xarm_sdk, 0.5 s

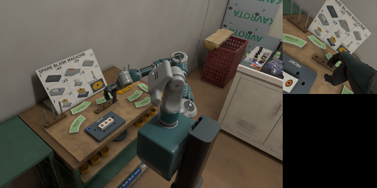R 526 -149 111, 0 1 -100, 100 -1 0, 28, tips 15 26 124, 23 69 125, 6 68 125, -10 40 66, -21 39 59. Base. Camera -206 537 936, 47 -64 -61, -78 -62 5
arm.set_servo_cartesian([526.1, -149.2, 110.6, -179.8, -0.4, 89.6])
arm.set_gripper_position(244)
arm.move_thumb(14.9, 26.1, 124.4)
arm.move_index(23.5, 69.4, 125.4)
arm.move_middle(6.4, 67.7, 125.2)
arm.move_ring(-10.0, 40.4, 65.9)
arm.move_little(-21.2, 38.6, 59.5)
base.move(0.0, 0.0, 0.0)

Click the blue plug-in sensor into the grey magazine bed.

arm.set_servo_cartesian([586.1, -239.5, 102.9, -179.9, -0.3, 88.7])
arm.set_gripper_position(228)
arm.move_thumb(15.4, 25.8, 124.0)
arm.move_index(23.5, 66.7, 124.9)
arm.move_middle(6.4, 67.7, 125.0)
arm.move_ring(-10.1, 40.5, 66.1)
arm.move_little(-21.4, 39.3, 59.8)
base.move(0.0, 0.1, 0.0)
